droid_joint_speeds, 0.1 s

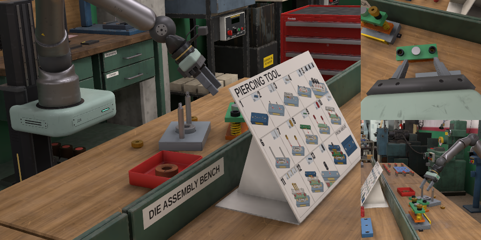R joints -129 -39 -120 107 -47 18 10, 657 3 138, 59 25 -77, 39 -92 0, 67. Torso joints 520. Base. Camera 1496 -1460 552, -53 80 -29, 84 54 -5

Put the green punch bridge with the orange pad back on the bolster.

[0.01, 0.00, 0.01, 0.00, 0.00, 0.00, -0.01, 0.39, 0.000, -0.004, 0.058, 0.01]
